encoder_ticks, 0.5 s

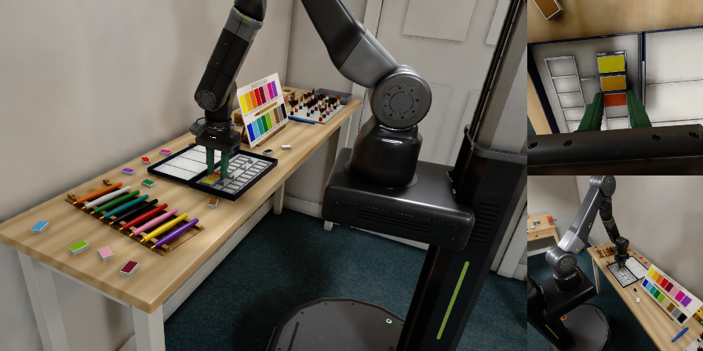R joints -7 53 104 1 23 -75, 475 -11 25, 0 1 -100, 99 -15 0, 31. Torso joints 480. Base. Camera 98 857 497, 24 -86 -45, -95 -31 7
1966,2648,3229,2062,2311,1190,31,480,0,0,2048

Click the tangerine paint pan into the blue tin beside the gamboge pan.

1962,2642,3232,2048,2315,1202,46,480,0,0,2048
